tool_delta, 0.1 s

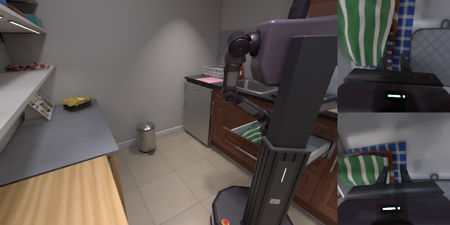R 846 671 1092, 0 97 25, 45 22 -86, 34. L 706 673 1027, 16 93 33, 46 22 -86, 34. Base. Camera 1356, -1 39 92, 100 2 0

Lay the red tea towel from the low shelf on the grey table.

R500511489495500499500 L503512490495500499500 B500500500
